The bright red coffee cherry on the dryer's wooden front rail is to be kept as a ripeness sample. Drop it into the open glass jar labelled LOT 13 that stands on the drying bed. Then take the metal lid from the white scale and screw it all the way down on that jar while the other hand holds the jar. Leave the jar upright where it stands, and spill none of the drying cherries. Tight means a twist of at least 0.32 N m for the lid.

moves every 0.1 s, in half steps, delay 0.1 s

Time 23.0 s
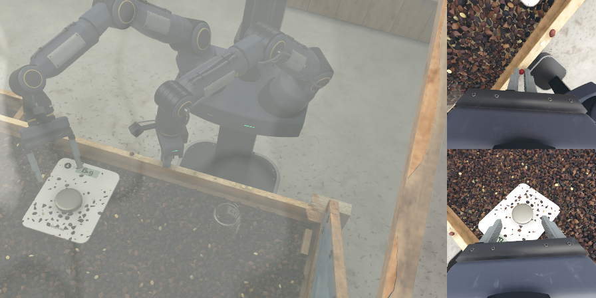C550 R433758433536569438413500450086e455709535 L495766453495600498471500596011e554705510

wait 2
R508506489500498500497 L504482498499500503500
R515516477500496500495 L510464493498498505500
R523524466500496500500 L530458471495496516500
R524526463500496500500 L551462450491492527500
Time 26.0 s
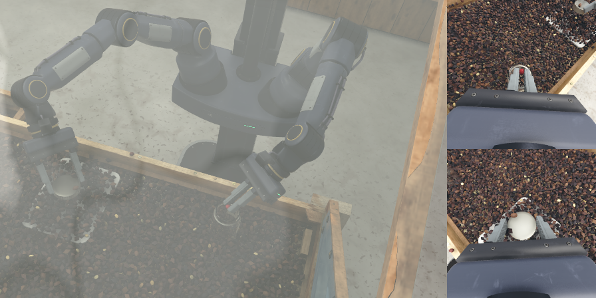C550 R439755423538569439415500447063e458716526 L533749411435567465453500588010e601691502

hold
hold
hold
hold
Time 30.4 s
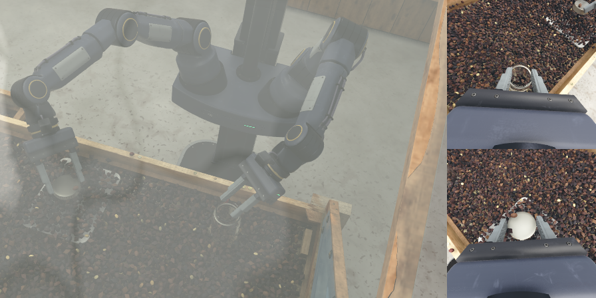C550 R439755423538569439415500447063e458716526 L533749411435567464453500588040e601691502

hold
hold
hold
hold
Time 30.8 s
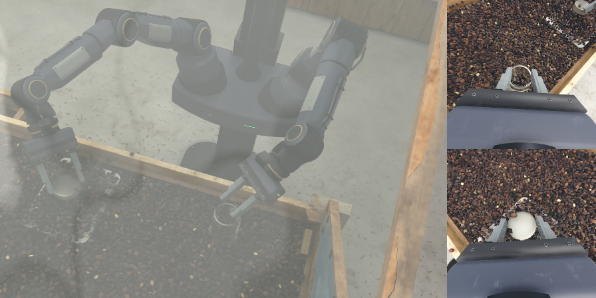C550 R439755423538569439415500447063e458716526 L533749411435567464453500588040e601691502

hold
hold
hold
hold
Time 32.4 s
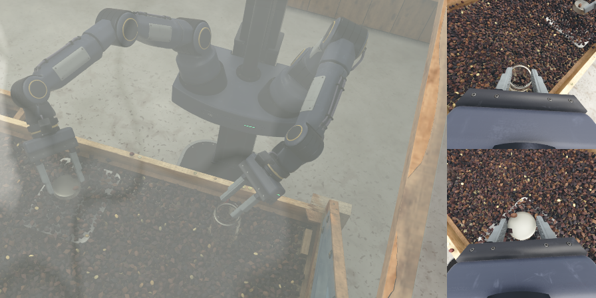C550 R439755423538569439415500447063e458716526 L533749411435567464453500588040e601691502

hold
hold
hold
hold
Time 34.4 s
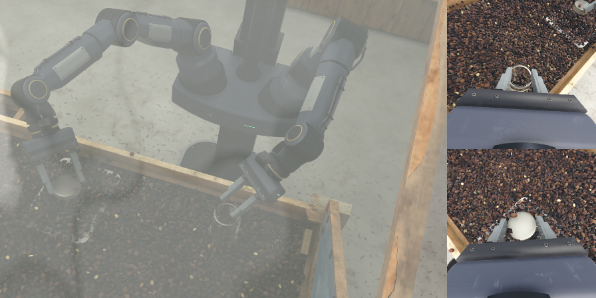C550 R439755423538569439415500447063e458716526 L533749411435567464453500588040e601691502

hold
hold
hold
hold
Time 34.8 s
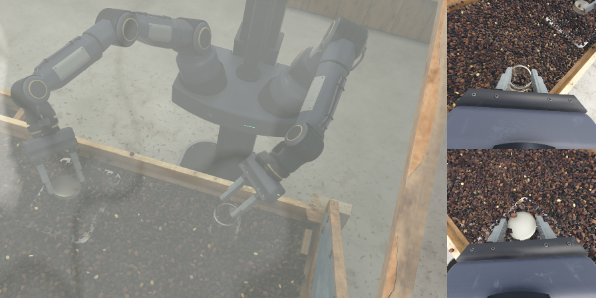C550 R439755423538569439415500447063e458716526 L533749411435567464453500588040e601691502

hold
hold
hold
hold
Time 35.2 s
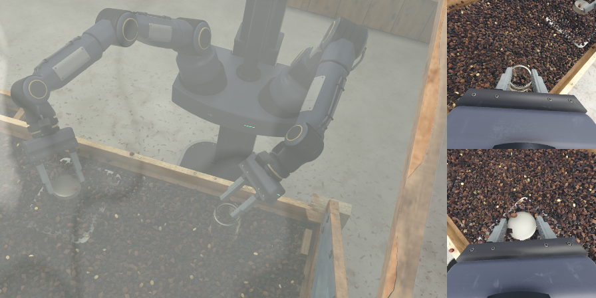C550 R439755423538569439415500447063e458716526 L533749411435567464453500588040e601691502

hold
hold
hold
hold
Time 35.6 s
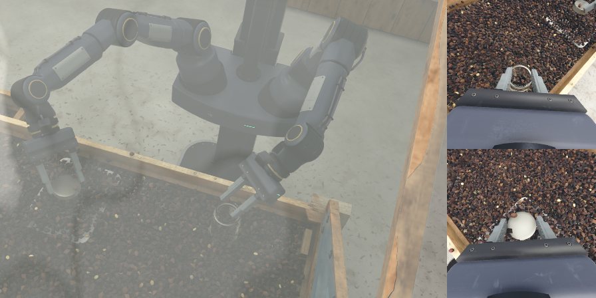C550 R439755423538569439415500447063e458716526 L533749411435567464453500588040e601691502

hold
hold
hold
hold
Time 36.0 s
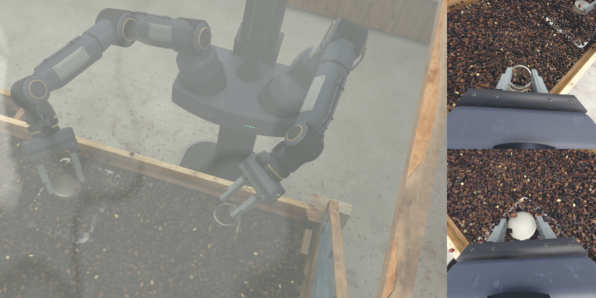C550 R439755423538569439415500447063e458716526 L533749411435567464453500588040e601691502

hold
hold
hold
hold
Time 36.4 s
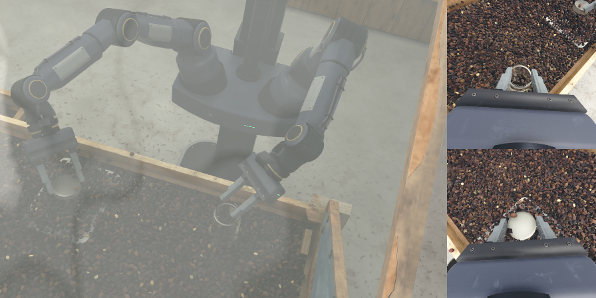C550 R439755423538569439415500447063e458716526 L533749411435567464453500588040e601691502

hold
hold
hold
hold
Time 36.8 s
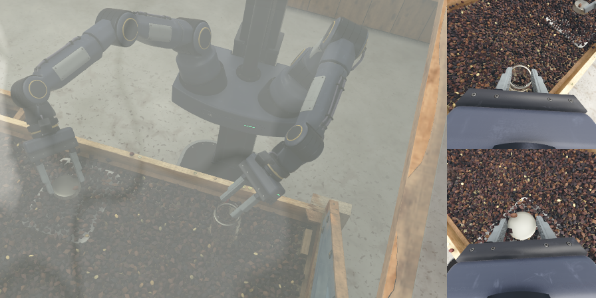C550 R439755423538569439415500447063e458716526 L533749411435567464453500588040e601691502

hold
hold
hold
hold
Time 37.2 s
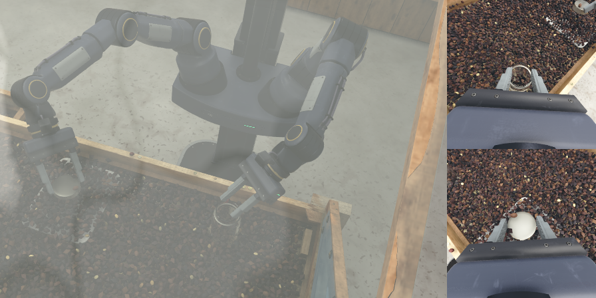C550 R439755423538569439415500447063e458716526 L533749411435567464453500588040e601691502

hold
hold
hold
hold
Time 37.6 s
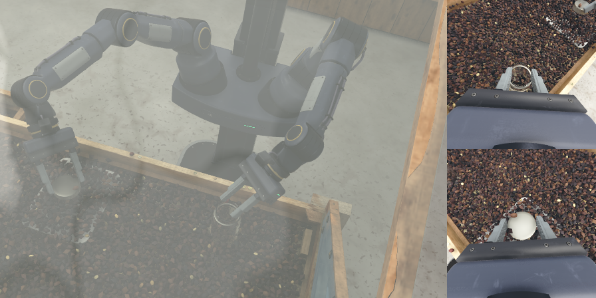C550 R439755423538569439415500447063e458716526 L533749411435567464453500588040e601691502

hold
hold
L504498512507496492497
L506496521512490480500
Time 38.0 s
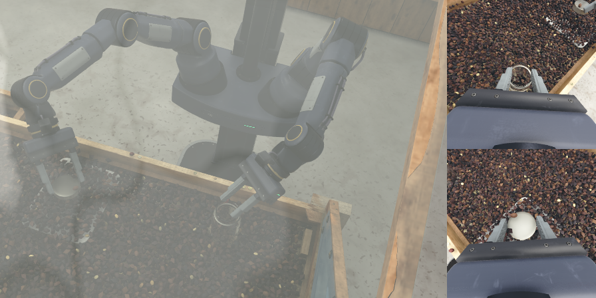C550 R439755423538569439415500447063e458716526 L533749411435567464453500588040e601691502

L510494533519486470500
L515494542524482463500
L517494547528478459500
L516496550530476458488
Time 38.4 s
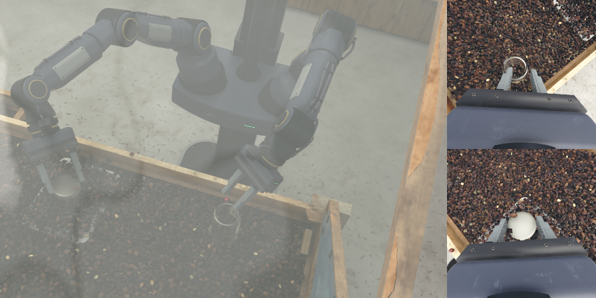C550 R439755423538569439415500447063e458716526 L535748417452582469444499583037e593688507

L516510548533476459500
L515530546534476460500
L510552537533480468500
L507564530528482475500
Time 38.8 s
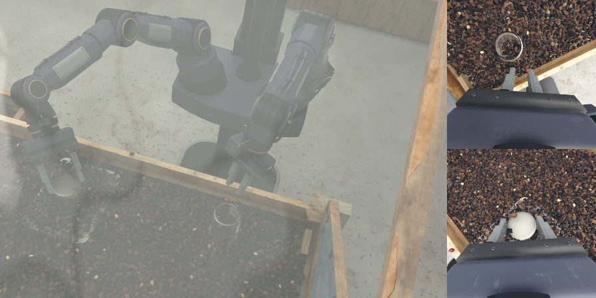C550 R439755423538569439415500447063e458716526 L538751426484597484430500572025e580691508

L506556521520488481500
R504496503 L505538515514492488497
L504518507
L504506503502498499500
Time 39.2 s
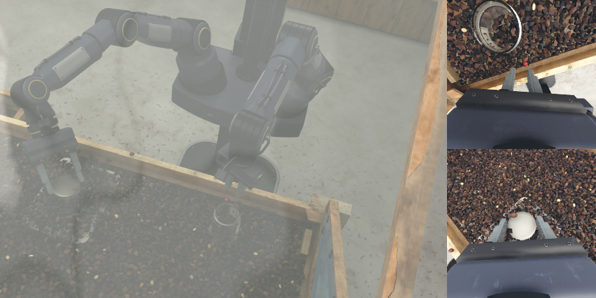C550 R439755423538569439415500447063e458716526 L539762431499600499423500564025e572698503

hold
hold
hold
hold
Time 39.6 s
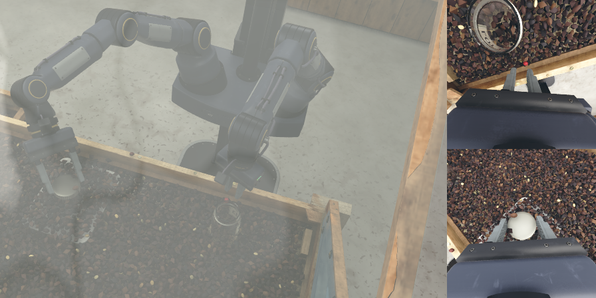C550 R439755423538569439415500447063e458716526 L539763431500600500423500564022e572698503

hold
hold
hold
hold
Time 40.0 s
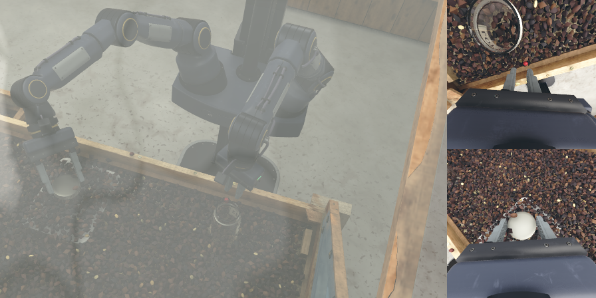C550 R439755423538569439415500447063e458716526 L539763431500600500423500564022e572698503

hold
hold
hold
hold
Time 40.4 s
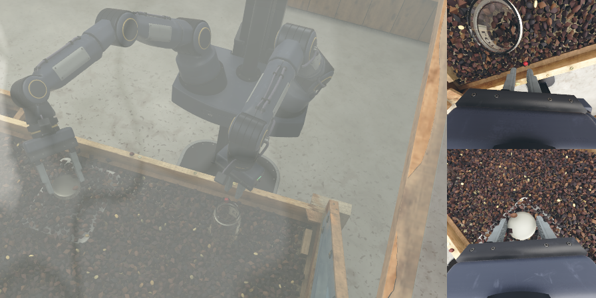C550 R439755423538569439415500447063e458716526 L539763431500600500423500564022e572698503

hold
hold
hold
hold
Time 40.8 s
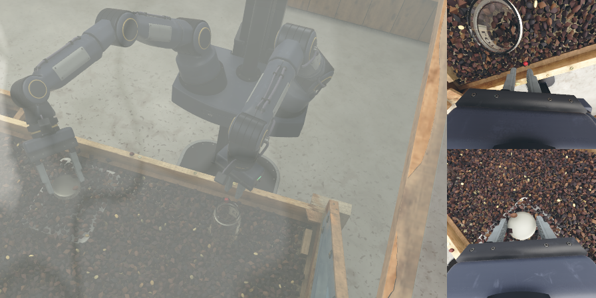C550 R439755423538569439415500447063e458716526 L539763431500600500423500564022e572698503

hold
hold
hold
hold
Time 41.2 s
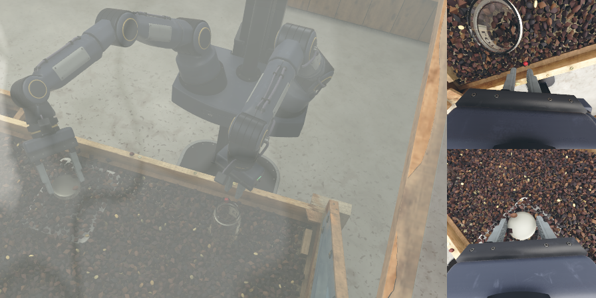C550 R439755423538569439415500447063e458716526 L539763431500600500423500564022e572698503

hold
hold
hold
hold
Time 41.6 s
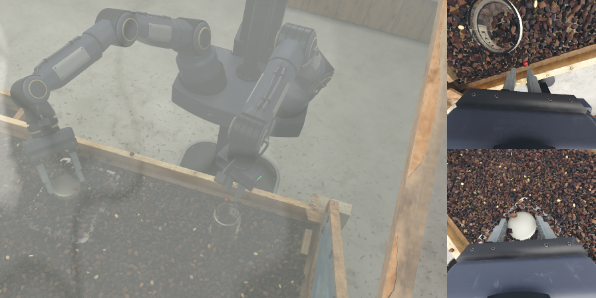C550 R439755423538569439415500447063e458716526 L539763431500600500423500564022e572698503

hold
hold
hold
hold
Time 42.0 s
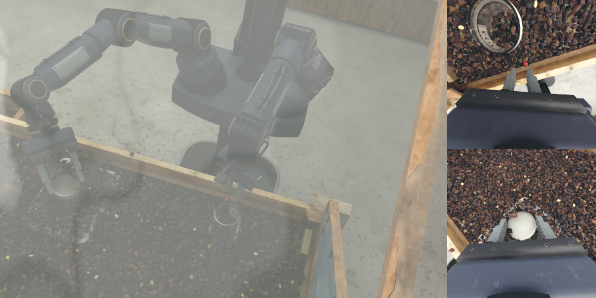C550 R439755423538569439415500447063e458716526 L539763431500600500423500564022e572698503

hold
hold
hold
hold
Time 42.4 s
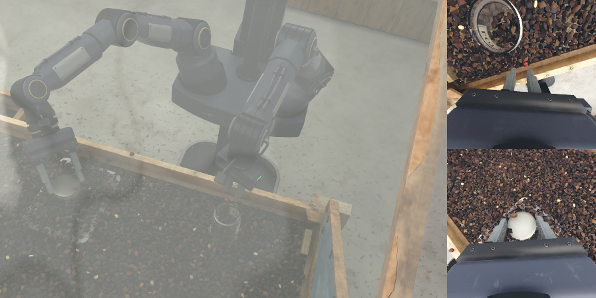C550 R439755423538569439415500447063e458716526 L539763431500600500423500564022e572698503

hold
L495512503
L486526503
L486534503
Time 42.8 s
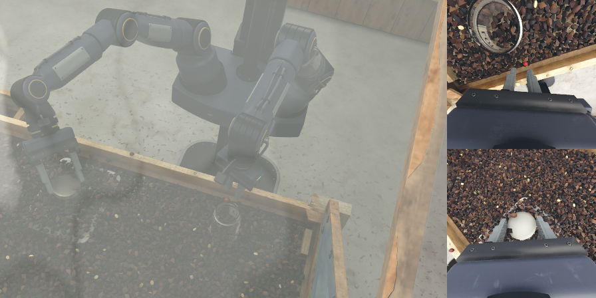C550 R439755423538569439415500447063e458716526 L539764431500600500423500564022e571698503

L490536503
L497534504
L502528504
hold
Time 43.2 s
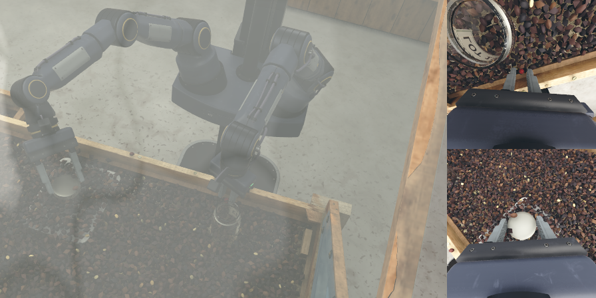C550 R439755423538569439415500447063e458716526 L536772431500600500423500564022e569700502

L501504502
hold
L503498501500500500489
hold
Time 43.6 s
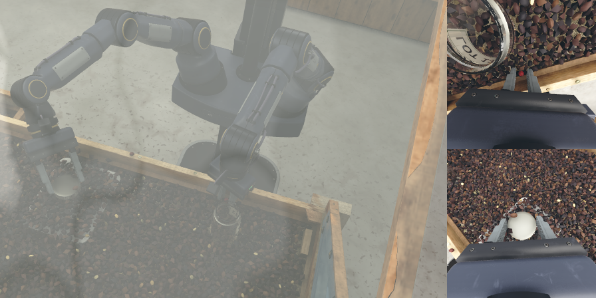C550 R439755423538569439415500447063e458716526 L536774432500600500423500564022e569701502

hold
hold
hold
hold
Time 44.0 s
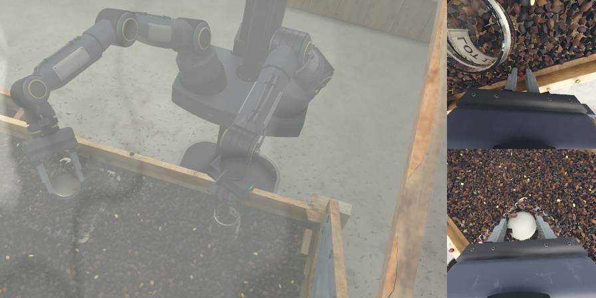C550 R439755423538569439415500447063e458716526 L536774431500600500423500564012e569701502

L502500504500500500497
hold
L501498502500500500496
L503498501500500500509
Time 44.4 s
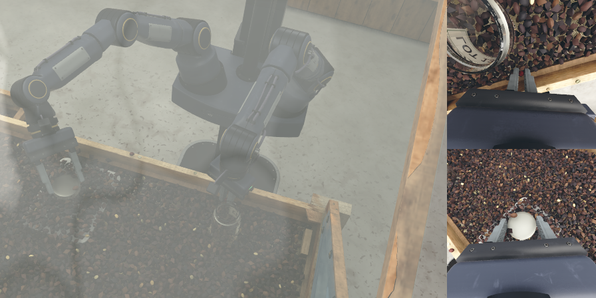C550 R439755423538569439415500447063e458716526 L536774432500600500423500564011e569701502

hold
hold
hold
hold
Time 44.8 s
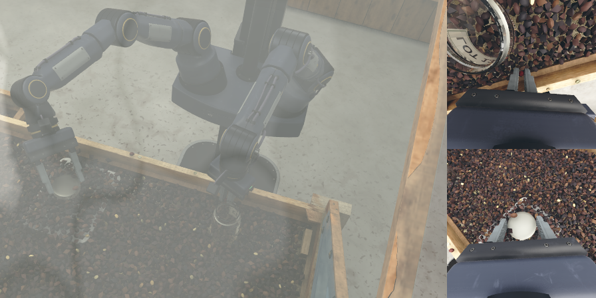C550 R439755423538569439415500447063e458716526 L536774432500600500423500564011e569701502

hold
hold
hold
hold
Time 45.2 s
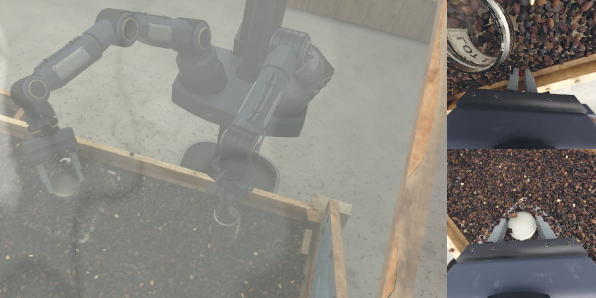C550 R439755423538569439415500447063e458716526 L536774432500600500423500564012e569701502

hold
hold
hold
hold
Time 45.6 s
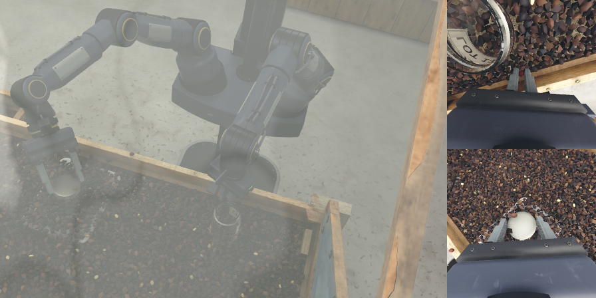C550 R439755423538569439415500447063e458716526 L536774432500600500423500564012e569701502

hold
hold
hold
hold
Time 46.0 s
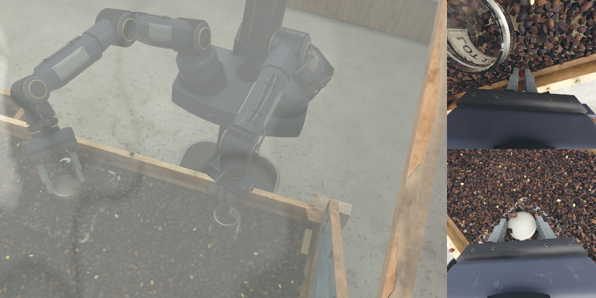C550 R439755423538569439415500447063e458716526 L536774432500600500423500564012e569701502

hold
hold
hold
hold
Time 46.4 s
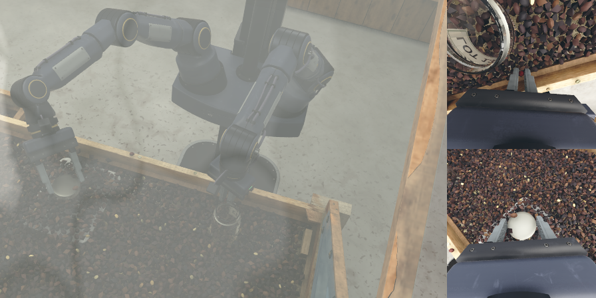C550 R439755423538569439415500447063e458716526 L536774432500600500423500564012e569701502

hold
hold
hold
hold
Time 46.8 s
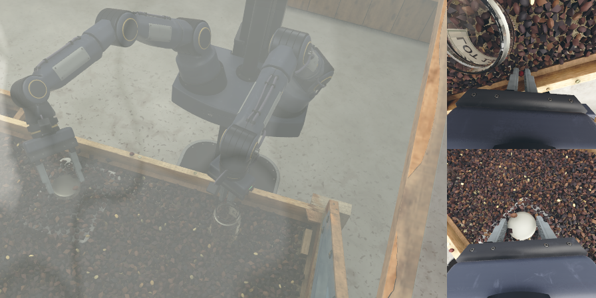C550 R439755423538569439415500447063e458716526 L536774432500600500423500564012e569701502

hold
hold
hold
hold
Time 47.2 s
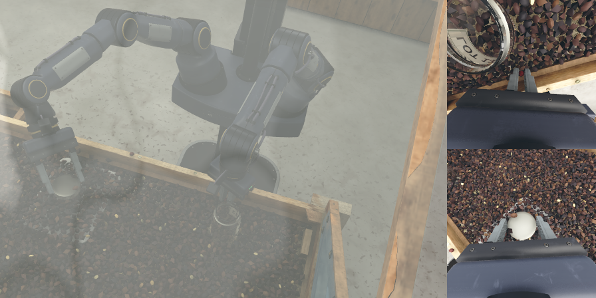C550 R439755423538569439415500447063e458716526 L536774432500600500423500564012e569701502

hold
hold
hold
hold
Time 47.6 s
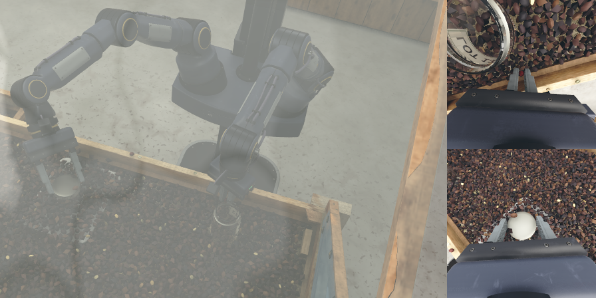C550 R439755423538569439415500447063e458716526 L536774432500600500423500564012e569701502

hold
hold
hold
hold
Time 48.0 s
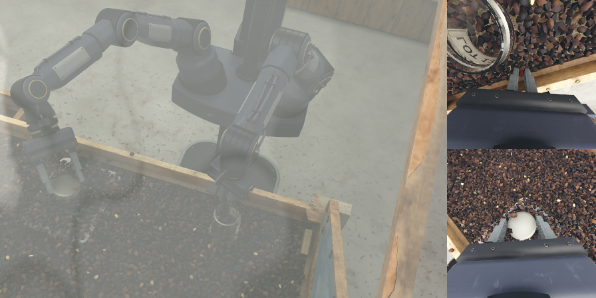C550 R439755423538569439415500447063e458716526 L536774432500600500423500564012e569701502

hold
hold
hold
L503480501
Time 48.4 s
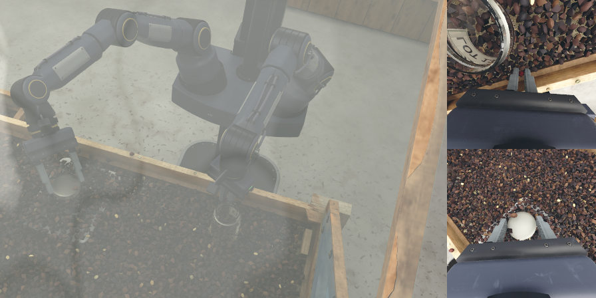C550 R439755423538569439415500447063e458716526 L536774432500600500423500564012e569701502

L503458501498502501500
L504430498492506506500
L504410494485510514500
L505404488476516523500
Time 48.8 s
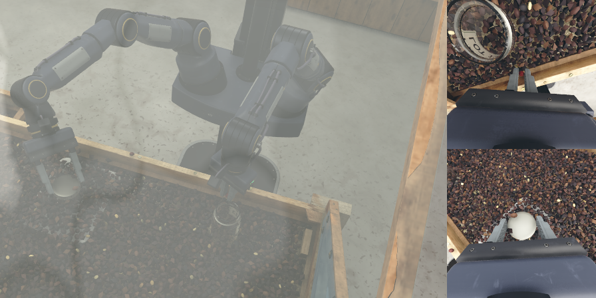C550 R439755423538569439415500447063e458716526 L536765431498600498424500565012e571698503

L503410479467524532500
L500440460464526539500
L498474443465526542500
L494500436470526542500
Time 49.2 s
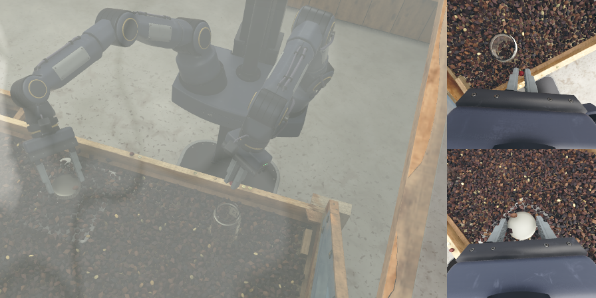C550 R439755423538569439415500447063e458716526 L536748426475594478435500576013e583689510

L492506437473526539500
L496506448480520531500
L499504467487512522500
L499502485493506513500
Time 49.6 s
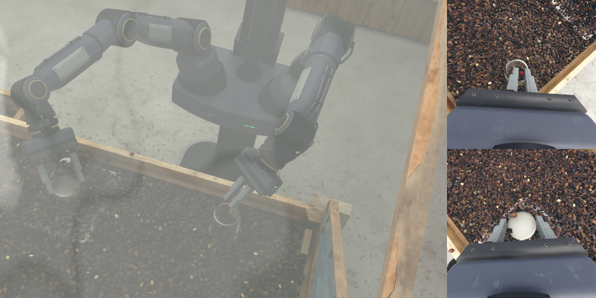C550 R439755422538569439415500447063e458716526 L534748412446578469450500587012e594691503

hold
hold
hold
hold
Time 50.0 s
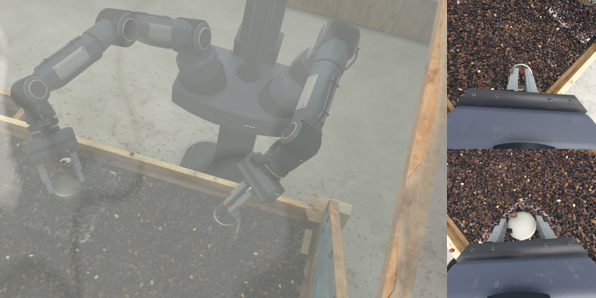C550 R439755423538569439415500447063e458716526 L534749410441574468453500588012e597692501

hold
hold
hold
hold
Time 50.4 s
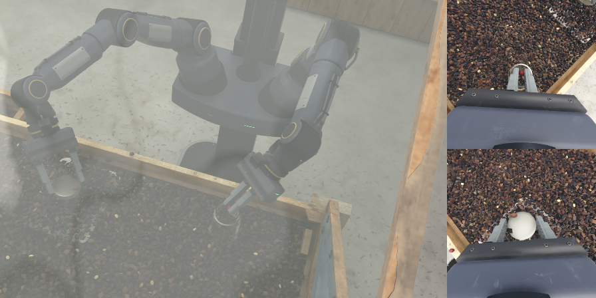C550 R439755423538569439415500447063e458716526 L534749410441574468453500588012e597692501

hold
hold
hold
hold
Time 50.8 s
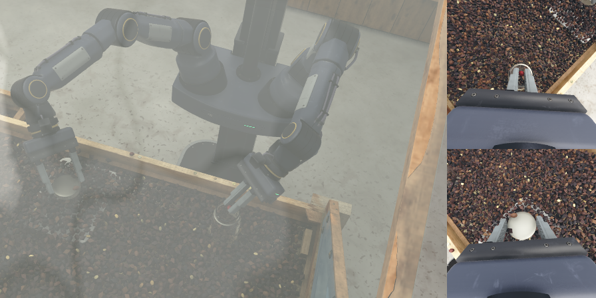C550 R439755423538569439415500447063e458716526 L534749410441574468453500588012e597692501

hold
hold
hold
hold
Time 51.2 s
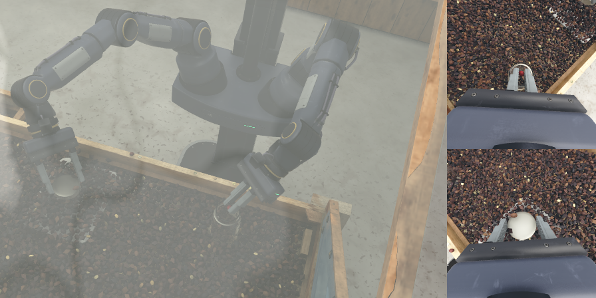C550 R439755423538569439415500447063e458716526 L534749410441574468453500588012e597692501

hold
hold
hold
hold
